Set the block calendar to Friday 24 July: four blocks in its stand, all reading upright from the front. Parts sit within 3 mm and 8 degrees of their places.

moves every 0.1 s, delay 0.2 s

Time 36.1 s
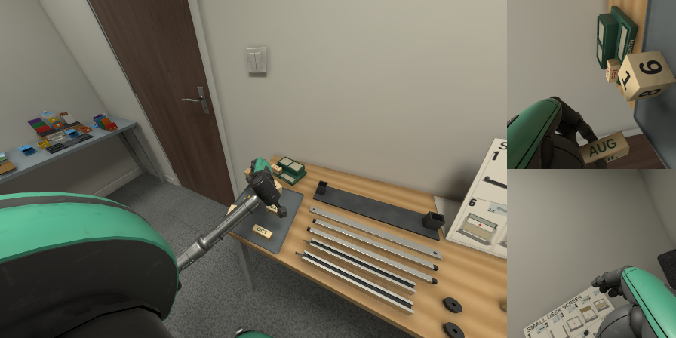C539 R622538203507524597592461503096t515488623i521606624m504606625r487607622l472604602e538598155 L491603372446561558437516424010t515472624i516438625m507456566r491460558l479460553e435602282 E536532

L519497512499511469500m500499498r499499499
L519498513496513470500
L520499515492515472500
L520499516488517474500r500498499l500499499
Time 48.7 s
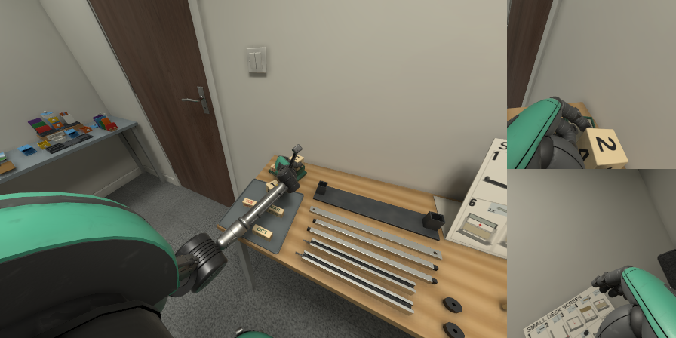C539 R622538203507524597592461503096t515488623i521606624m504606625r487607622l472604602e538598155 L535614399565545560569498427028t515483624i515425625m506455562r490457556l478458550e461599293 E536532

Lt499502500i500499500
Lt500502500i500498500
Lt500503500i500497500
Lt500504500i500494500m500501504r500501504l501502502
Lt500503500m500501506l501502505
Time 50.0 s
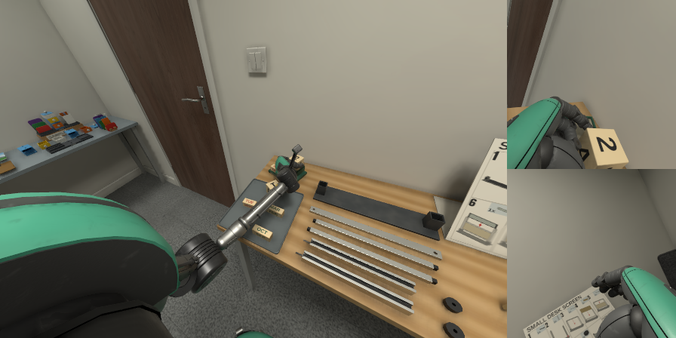C539 R622538203507524597592461503096t515488623i521606624m504606625r487607622l472604602e538598155 L535614399565546560569497427037t515489624i515418625m506456574r490459565l479461560e461599293 E536532

L500489500
L498480500500503502500t500504500i500496500
L496473499499509506500
L493474497499515510500e471491516
L492482495499522515500
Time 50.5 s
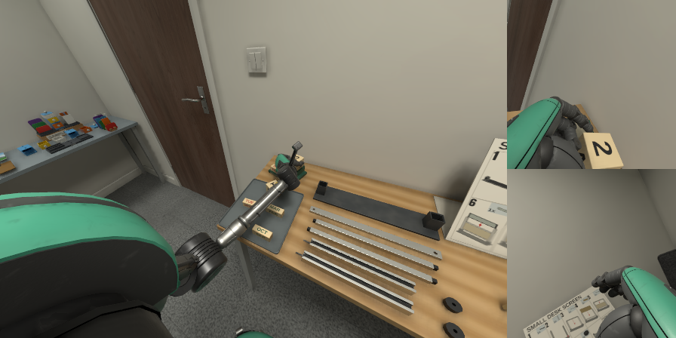C539 R622538203507524597592461503096t515488623i521606624m504606625r487607622l472604602e538598155 L534609399566547558567499425040t515491624i515416625m506456574r490459566l479461560e458599294 E536532

L490492494500526519500i500499500
L490498493501527520500
L490501493503527520500
L491501492506527519500
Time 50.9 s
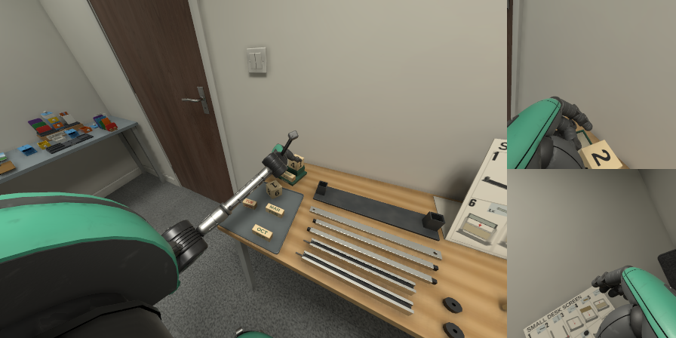C539 R622538203507524597592461503096t515488623i521606624m504606625r487607622l472604602e538599155 L531604396569563537540510409043t515493624i515414625m506456574r490459566l479461560e442592303 E536532

L490501492508527519500
L490501492510527518500
L490502491511527517500
L490503490512527516500
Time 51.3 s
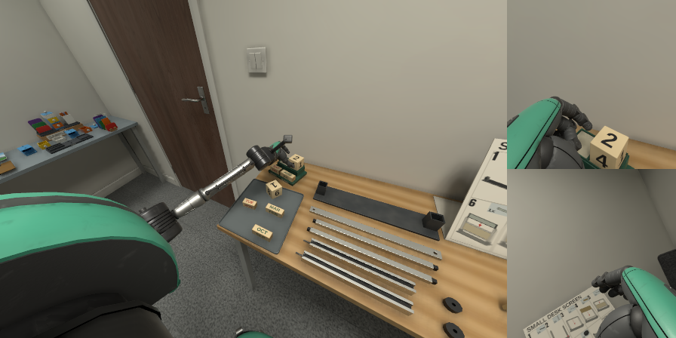C539 R622538203507524597592461503096t515488623i521606624m504606625r487607622l472604602e538599155 L527605392559578518498524403043t515493624i515413625m506456574r490459566l479461560e428581309 E536532

L490502490513527515500
L489503490514528514500
L489504489514528513500
L488504489514528512500
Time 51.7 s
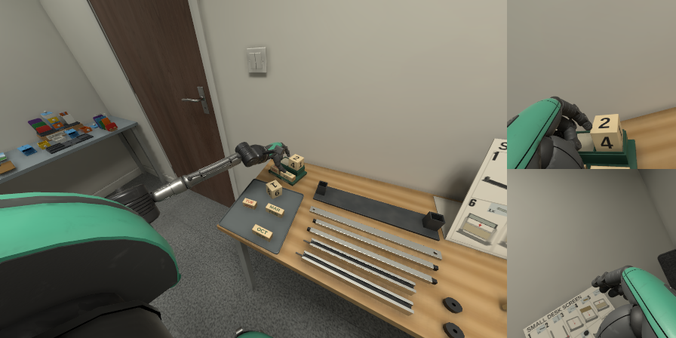C539 R622538203507524597592461503096t515488623i521606624m504606625r487607622l472604602e538599155 L522607387544589512451536420043t515493624i515413625m506456574r490459566l479461560e419568313 E536532

L488503489513528511500
L488503490513528510500
L488504489514528509500
L489504488514529508500
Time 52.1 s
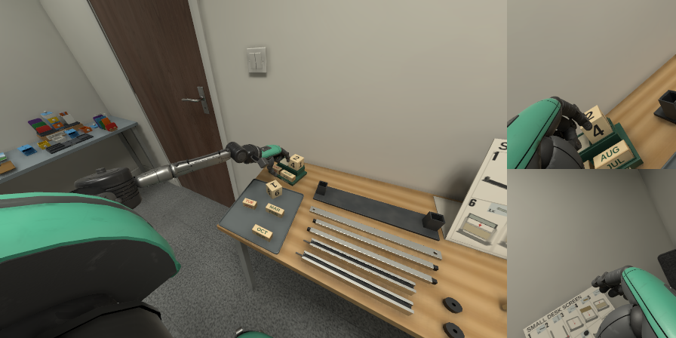C539 R622538203507524597592461503096t515488623i521606624m504606625r487607622l472604602e538598155 L517608383536592513423537449043t515493624i515413625m506456574r490459566l479461560e415559315 E536532

L489504488515529508500
L489504487515529508500
L489505487516529507500
L488504488516529506500
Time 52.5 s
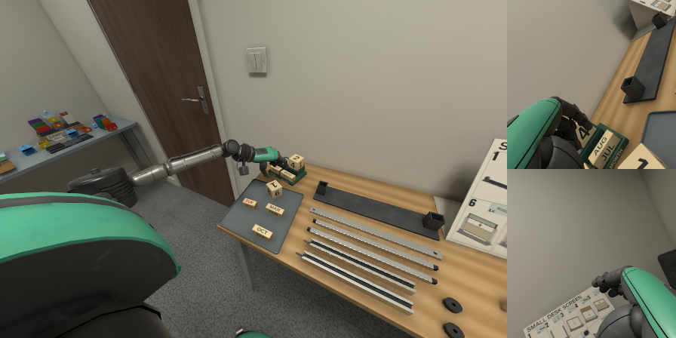C539 R622538203507524597592461503096t515488623i521606624m504606625r487607622l472604602e538599155 L512610377531593520405532498043t515493624i515413625m506456574r490459566l479461560e414561313 E536532

L488504489516529505500
L488505489517529504500
L488505489517529503500e500499501
L488504490517529502500
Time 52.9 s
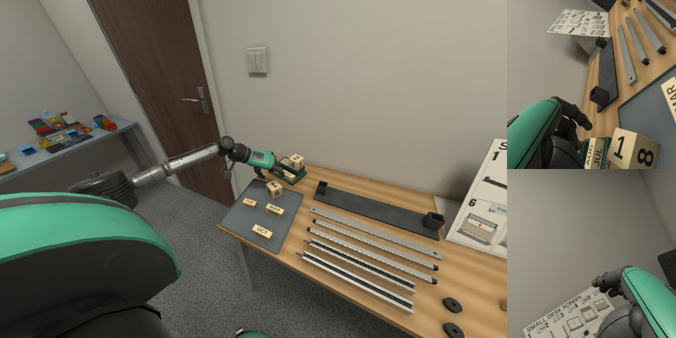C539 R622538203507524597592461503096t515488623i521606624m504606625r487607622l472604602e538598155 L508612373534590527410523537043t515493624i515413625m506456574r490459566l479461560e414562313 E536532

L488504490517529500500
L488505490516529498500
L489505491514526496500
L492504494511520496500
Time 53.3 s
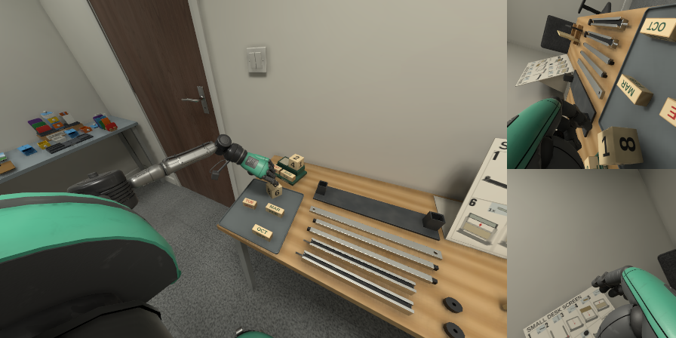C539 R622538203507524597592461503096t515488623i521606624m504606625r487607622l472604602e538598155 L503613369546583532434508574043t515493624i515413625m506456574r490459566l479461560e413562312 E536532

L495502496507514497500
hold
hold
L500500500
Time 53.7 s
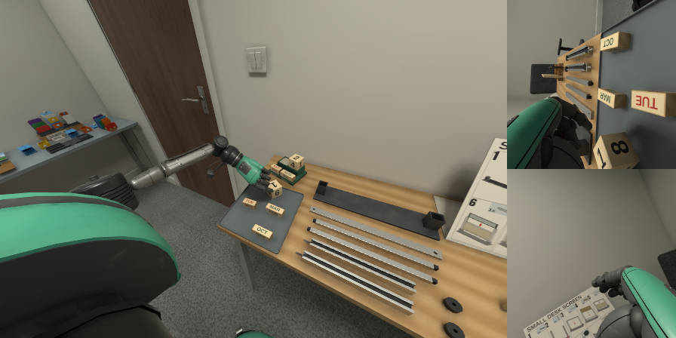C539 R622538203507524597592461503096t515488623i521606624m504606625r487607622l472604602e538598155 L500614366558576529456500590043t515493624i515413625m506456574r490459566l479461560e414563312 E536532

hold
L501503501
L505509502500500501500
L508514504t500499500i500501500
L510516505t500494500i500505500m500500499r500500499l500500499
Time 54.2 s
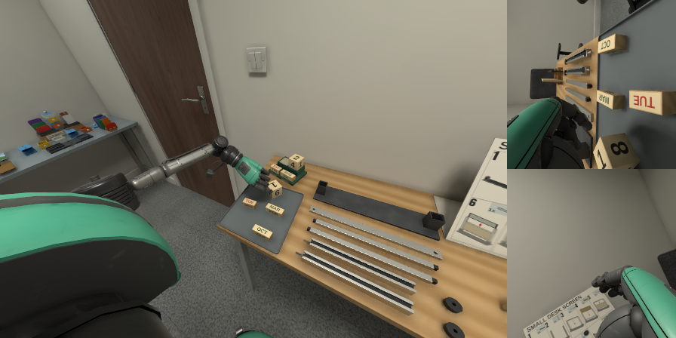C539 R622538203507524597592461503096t515488623i521606624m504606625r487607622l472604602e538598155 L501615367558576529456500590043t515493624i515413625m506456574r490459566l479461560e415564313 E536532

L511514505t500498500i500502500m500500501r500501500l500499500
L510512505t500495500i500505500l500500501
L507510504t500496500i500505500m500500501l500500501
hold
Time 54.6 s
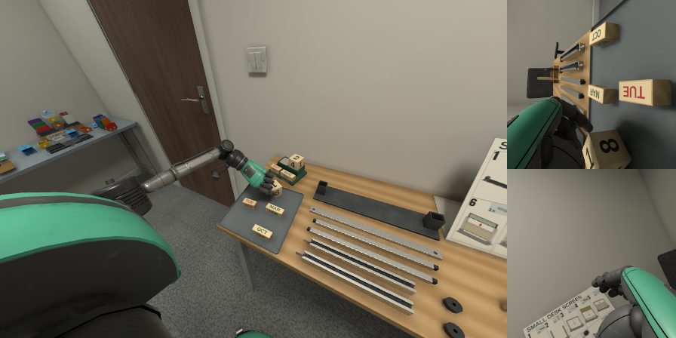C539 R622538203507524597592461503096t515488623i521606624m504606625r487607622l472604602e538598155 L505621369558577528456500590038t515490624i515417625m506456574r490460566l479461559e421569314 E536532

L501501500t500496500i500505500
L500499500500500500500t500497500i500505500
Lt500496500i500505500
Lt500496500i500501500
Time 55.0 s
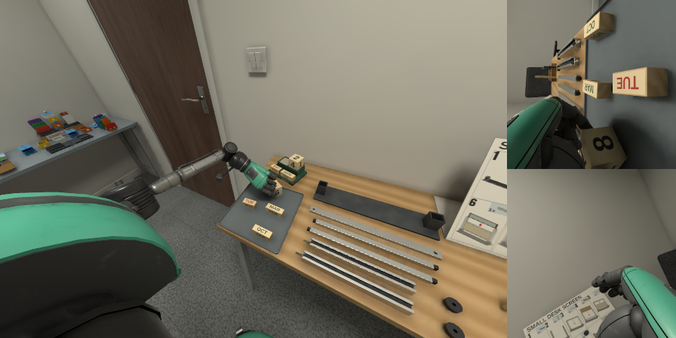C539 R622538203507524597592461503096t515488623i521606624m504606625r487607622l472604602e538598155 L506623369557577528456500590031t515485624i515422625m506456575r490460566l478461560e422569314 E536532

Li500504500m500500499l500500499
Lt501491499i501510498m500500497r500500497l501500497
Lt501487498i502516497
L500496500m500500497r500500497
L500488500t501485497i501515497m500500497r500500497l501500497
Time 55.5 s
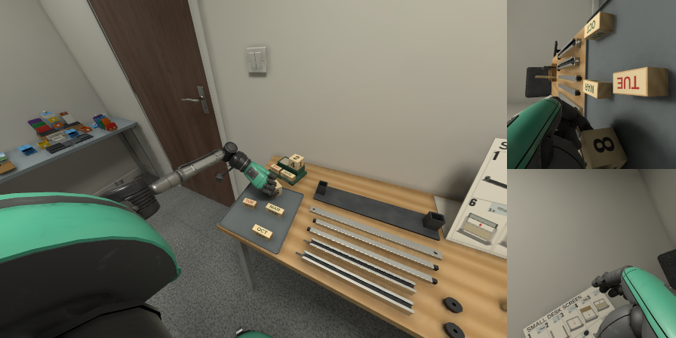C539 R622538203507524597592461503096t515488623i521606624m504606625r487607622l472604602e538598155 L506623369557577528456500590028t515483624i515425625m506456572r490460564l479461558e422569314 E536532

L500475500m500500497r500500497e494488503
L500463500m500500497r500500497e491483504
L501454501500498500500m500500497r500500497l500500498
L503450504500493500500
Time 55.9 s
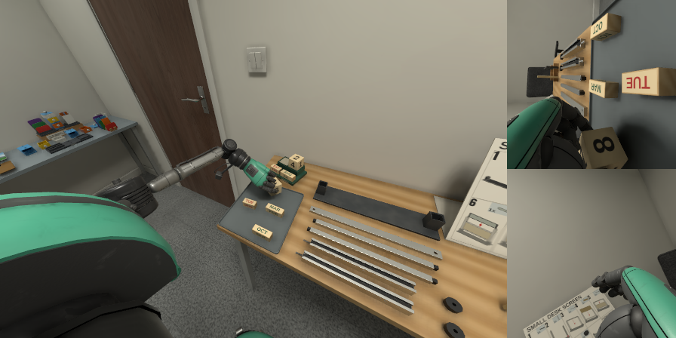C539 R622538203507524597592461503096t515488623i521606624m504606625r487607622l472604602e538598155 L506617369557577528456500590027t515483624i515425625m506456569r490461561l479461555e420565315 E536532

L506453509500486500500t500485498m500500497r500499497l500499498
L511467515499477500500
L515481520499470499500m500500497l500499498
L516492522500467499500
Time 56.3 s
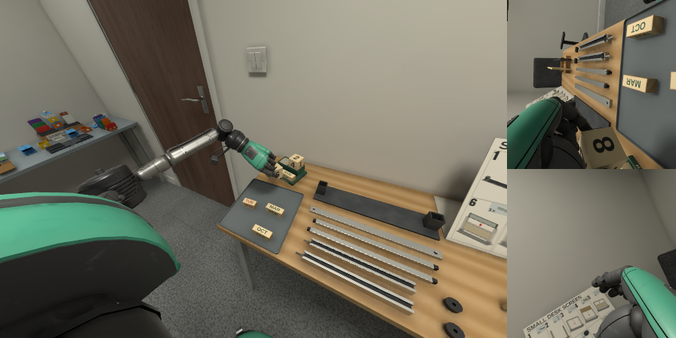C539 R622538203507524597592461503096t515488623i521606624m504606625r487607622l472604602e538598155 L508598372552577536444499583027t515483624i515425625m506456566r490460558l479460553e416559316 E536532

L515498523501467499500m500499498r500499499l500499499
L515500523501467499500
L516500522500467499500
L517500522500467500500r499498499l500499500
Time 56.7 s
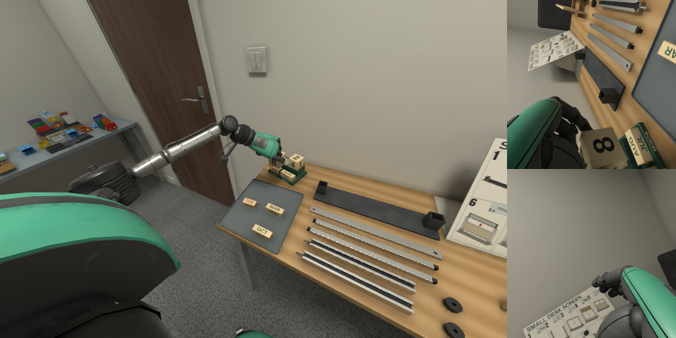C539 R622538203507524597592461503096t515488623i521606624m504606625r487607622l472604602e538598155 L514595384527577557410500543028t515483624i515425625m506455563r490459557l478459551e416558316 E536532

L518500523500467500500
L518500524501467500500
L518500525501467499500
L517500525501467500500
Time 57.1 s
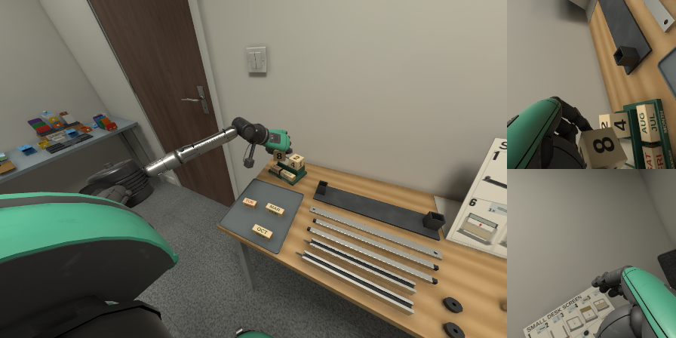C539 R622538203507524597592461503096t515488623i521606624m504606625r487607622l472604602e538598155 L519595392502578563400500504028t515483624i515425625m506455563r490458556l478458551e426562320 E536532

L517501525501467500500
L517504526501466501500
L515513524501469501500
L512526519501475501500
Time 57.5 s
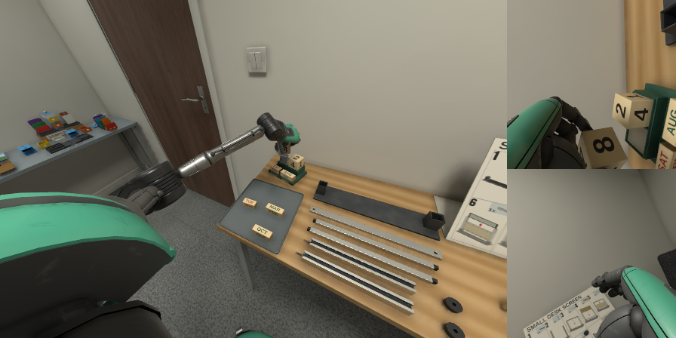C539 R622538203507524597592461503096t515488623i521606624m504606625r487607622l472604602e538598155 L526595404470577556412500453028t515483624i515425625m506455563r490457556l478458551e447566323 E536532

L508533512500483501500e535502496
L503530505
L500521501
L499511499501500500500
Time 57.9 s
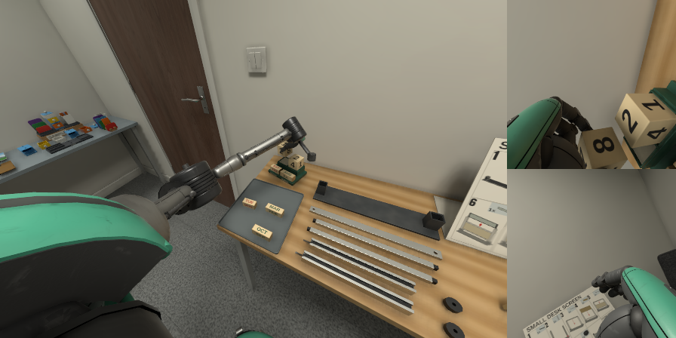C539 R622538203507524597592461503096t515488623i521606624m504606625r487607622l472604602e538598155 L529606409457577546427500432028t515483624i515425625m506455563r490457556l478458551e462567322 E536532

hold
hold
hold
L501501500500500501500
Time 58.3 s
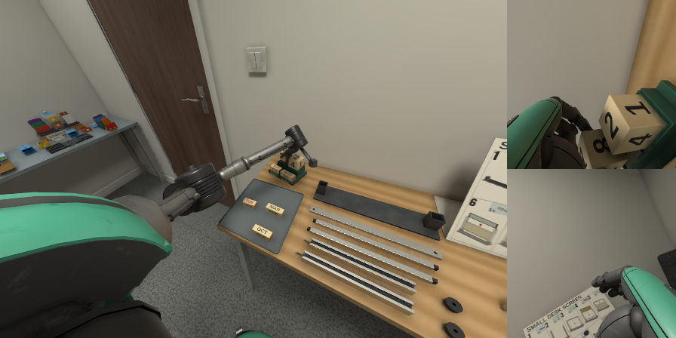C539 R622538203507524597592461503096t515488623i521606624m504606625r487607622l472604602e538598155 L529609409457577547427500432028t515483624i515425625m506455563r490457556l478458551e462568322 E536532

L502503499500499502500
L503504498501499502500
L503504498501499502500
L503505499501499503500
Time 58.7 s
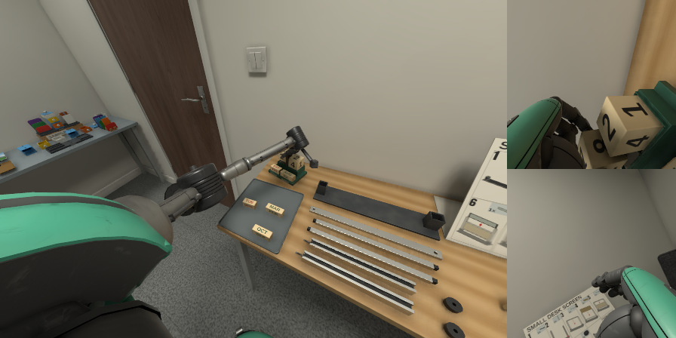C539 R622538203507524597592461503096t515488623i521606624m504606625r487607622l472604602e538598155 L529610409455576547427499431028t515483624i515425625m506455563r490457556l478458551e464568322 E536532

L504505499501499503500
L503505499501499502500
L501505499
L500505499
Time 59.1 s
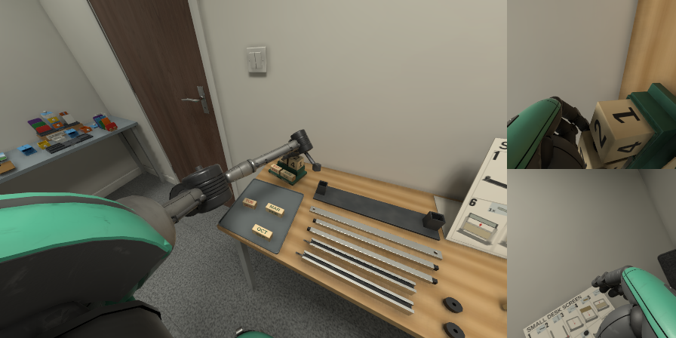C539 R622538203507524597592461503096t515488623i521606624m504606625r487607622l472604602e538598155 L530612409451573547428498430028t515483624i515425625m506455563r490457556l478458551e467569321 E536532

L500505500
L500503500
Lt499485497
hold
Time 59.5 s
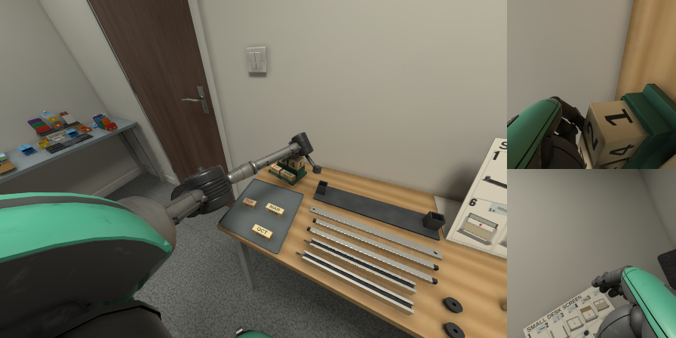C539 R622538203507524597592461503096t515488623i521606624m504606625r487607622l472604602e538598155 L531614409451573547428498430028t515483624i515425625m506455563r490457556l478458551e468569321 E536532

hold
Lt500490499i502510499
Lt500497500i500503500
Lt500501500i500499500
Li500499500
Lt500502500i500498500
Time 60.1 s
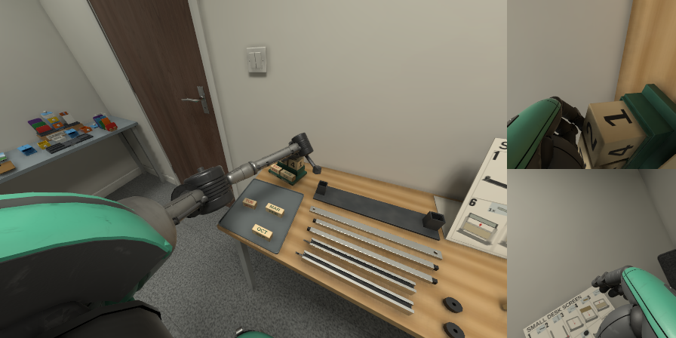C539 R622538203507524597592461503096t515488623i521606624m504606625r487607622l472604602e538598155 L531614409451573547428498430029t514484624i514424625m506455563r490457556l478458551e468569321 E536532

Lt500502500i500498500
Lt501505500i500495500m500501502r500501502l500501501
Lt501504500m500501506r500501504l501502503
Lt501502500m500502507l501502506
Lm500501507r500501506l500501504
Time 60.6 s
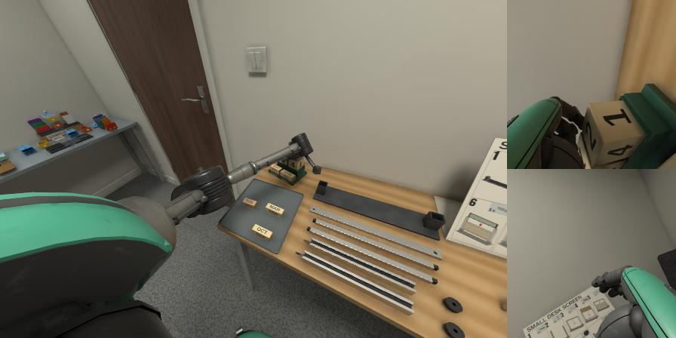C539 R622538203507524597592461503096t515488623i521606624m504606625r487607622l472604602e538598155 L530614409451573547428498430037t515489624i514419625m506456567r490459559l478460553e468569320 E536532

Lm500500506
Lr500501505l500500502
Li501500500r500500502
Lr500500502
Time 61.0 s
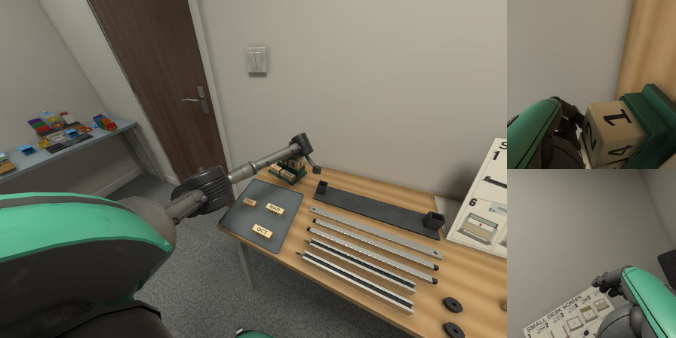C539 R622538203507524597592461503096t515488623i521606624m504606625r487607622l472604602e538598155 L530614409451573547428498430036t515489624i514418625m506457574r490460565l478460557e468569320 E536532

Ll501500501
L500498500
L500492500l501500501
L500483500
L499472498l500501501
L497463494t500503500i500496500
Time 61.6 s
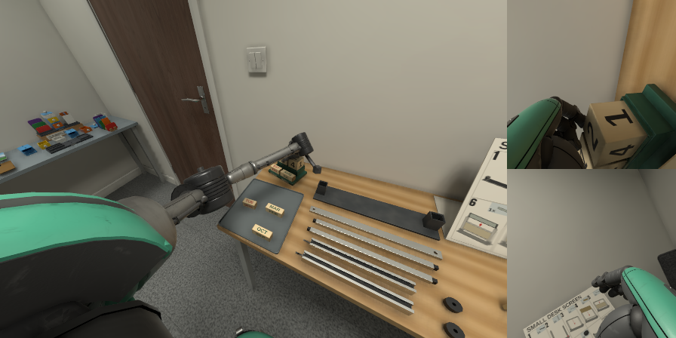C539 R622538203507524597592461503096t515488623i521606624m504606625r487607622l472604602e538598155 L531612409451573547428498430037t515489624i515418625m506457574r490460566l479460559e467569321 E536532

L492458485t500509500i500491500
L487458476t500510500i500490500
L483461468t500507500
L482464465e471495503
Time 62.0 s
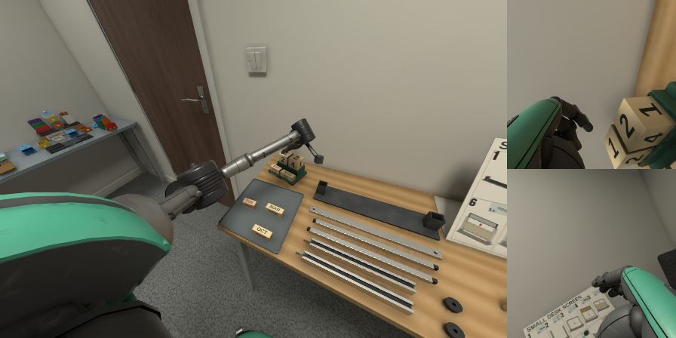C539 R622538203507524597592461503096t515488623i521606624m504606625r487607622l472604602e538598155 L529597404452573548428498430045t515494624i515412626m506457574r490460566l478461560e460567323 E536532

L482467464
L483470467
L487477474
L491484482
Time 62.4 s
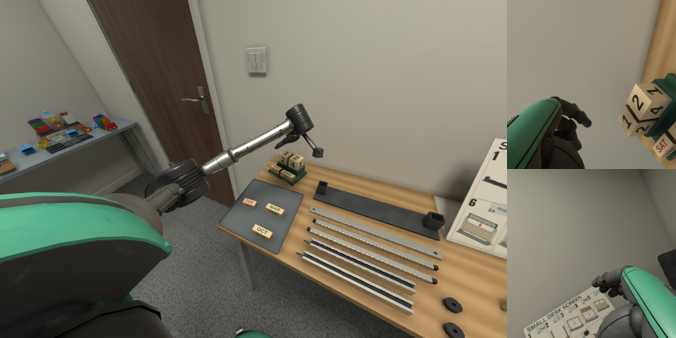C539 R622538203507524597592461503096t515488623i521606624m504606625r487607622l472604602e538599155 L522582391452573548428498431052t515499624i515408625m506457574r490460566l478461560e449565324 E536532

L495493491
hold
hold
hold
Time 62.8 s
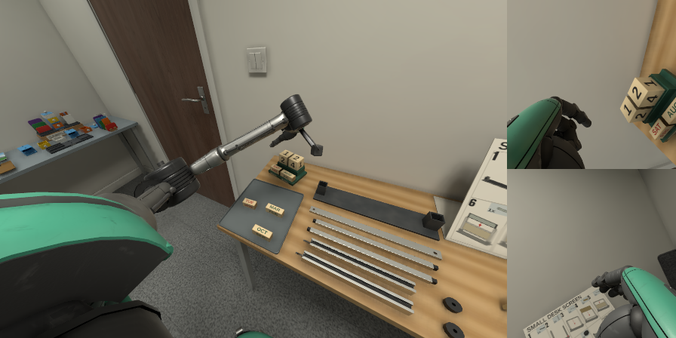C539 R622538203507524597592461503096t515488623i521606624m504606625r487607622l472604602e538598155 L518577384452573548428498430052t515499624i515408625m506457574r490460566l478461560e446564324 E536532

hold
hold
hold
hold
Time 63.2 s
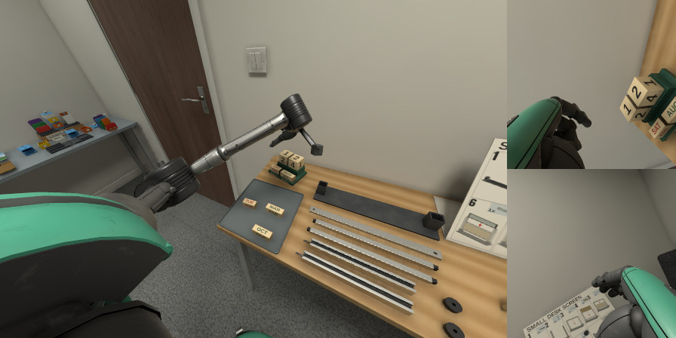C539 R622538203507524597592461503096t515488623i521606624m504606625r487607622l472604602e538598155 L518577384451573547428498430052t515499624i515408625m506457574r490460566l478461560e446564324 E536532

hold
hold
hold
hold
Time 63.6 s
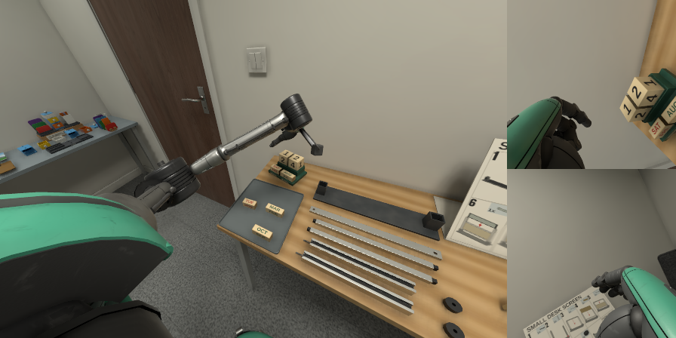C539 R622538203507524597592461503096t515488623i521606624m504606625r487607622l472604602e538598155 L518577384451573547428498430052t515499624i515408625m506457574r490460566l478461560e446564324 E536532

hold
hold
hold
hold
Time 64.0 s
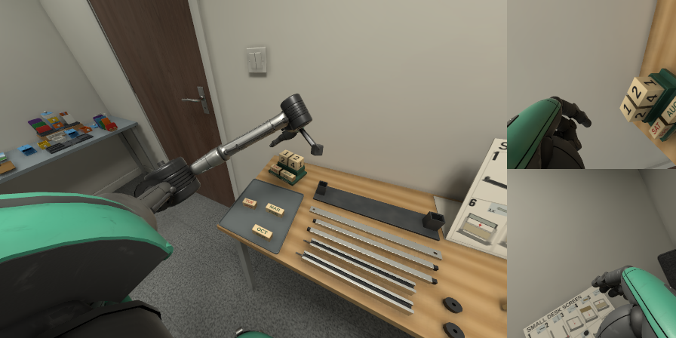C539 R622538203507524597592461503096t515488623i521606624m504606625r487607622l472604602e538598155 L518577384451573547428498430052t515499624i515408625m506457574r490460566l478461560e446564324 E536532

done
